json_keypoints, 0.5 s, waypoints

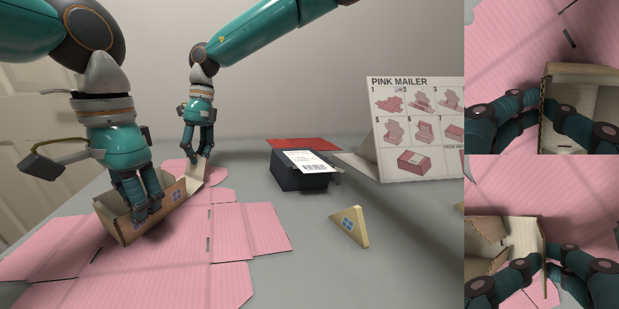R 498 -256 868, -6 25 -97, 23 -94 -26, 0, tips 0 -7 145, 12 8 146, -12 7 146. L 416 -94 858, 0 0 -100, 97 23 0, 0, tips 0 8 144, 12 -6 145, -12 -6 145. Base. Head -45 25. Camera 172 -65 1050, 64 -64 -42, -71 -71 0
{"right": {"points": [504.5, -286.0, 983.7, 495.5, -246.6, 870.3, 500.2, -265.4, 865.2], "thumb": [0.0, -6.5, 144.9], "index": [11.5, 7.7, 146.3], "middle": [-11.5, 7.4, 146.0]}, "left": {"points": [416.5, -94.2, 978.2, 426.0, -91.9, 858.2, 406.5, -96.4, 858.2], "thumb": [0.0, 7.9, 144.0], "index": [11.5, -6.1, 145.3], "middle": [-11.5, -6.1, 145.0]}, "base": [0.0, 0.0, 0.000], "head": [-0.785, 0.437]}

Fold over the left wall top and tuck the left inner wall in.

{"right": {"points": [498.5, -260.9, 1006.5, 492.3, -233.3, 889.4, 497.1, -252.5, 886.3], "thumb": [0.0, 14.2, 132.9], "index": [11.5, -8.7, 138.0], "middle": [-11.5, -8.2, 138.0]}, "left": {"points": [417.9, -94.0, 971.3, 427.3, -91.9, 851.3, 407.8, -96.4, 851.3], "thumb": [0.0, -10.4, 134.8], "index": [11.5, 9.3, 138.2], "middle": [-11.5, 9.8, 137.2]}, "base": [0.0, -0.1, 0.000]}
